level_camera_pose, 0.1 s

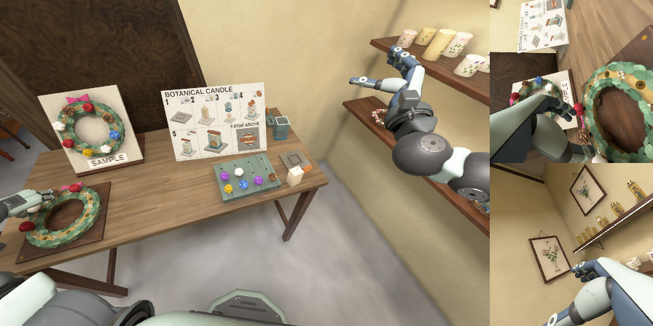R 263 177 398, -50 0 87, 80 -39 46, 81, tips 13 -10 103, 18 89 104, 3 90 105, -11 90 102. L -643 553 276, -43 85 28, -54 1 -84, 50, tips 13 -8 105, 20 -71 106, 5 -70 106, -8 -34 55. Base. Camera 675, 0 77 63, 100 0 0
R566544349450500587580461546081t500500500i500500500m500500500r500500500 L339638319457585528446501416050t500500500i500500500m500500500r500500500 B500500500

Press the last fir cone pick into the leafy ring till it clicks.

L352637326458585530443501418050
